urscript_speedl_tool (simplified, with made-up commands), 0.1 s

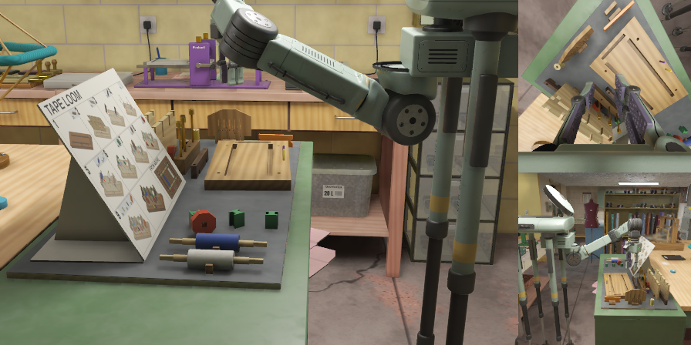R -78 232 1590, 0 100 0, 68 0 -74, 34. Base. Camera 1306, 0 29 96, 100 0 0

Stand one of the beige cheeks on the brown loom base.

speedl(in_tool([-0.149, -0.081, 0.032, -0.02, 0.05, -0.64]), a=5)
rq_move(183)
set_base([0.000, 0.000, 0.00])
